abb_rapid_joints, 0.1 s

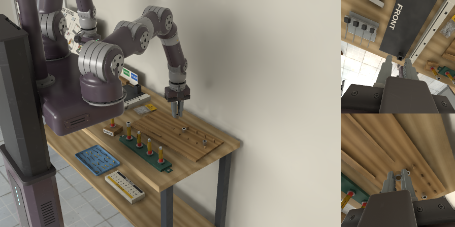R joints -25 84 -9 78 0 27 -45, 491 16 840, 0 0 -100, 94 -33 0, 16. L joints 42 26 36 99 0 19 -22, 319 421 982, 0 0 -100, 34 -94 0, 27. Torso joints 840. Base. Camera -435 -1180 1749, 51 69 -52, 80 -60 0
T_ROB_R: MoveAbsJ [-25.4,83.6,-8.5,77.7,-0.2,27.1,-45.2], vmax, fine, tool0;
T_ROB_R: g_MoveTo 16.0;
T_ROB_L: MoveAbsJ [41.9,26.0,35.6,99.5,-0.2,19.0,-21.9], vmax, fine, tool0;
T_ROB_L: g_MoveTo 26.8;
Set_torso [840.4];
Set_base [0.0,0.0,0.0];

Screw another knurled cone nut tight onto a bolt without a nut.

T_ROB_R: MoveAbsJ [-26.9,78.3,-5.8,86.5,0.0,21.0,-53.3], vmax, fine, tool0;
T_ROB_R: g_MoveTo 0.0;
Set_base [-0.2,0.1,0.0];
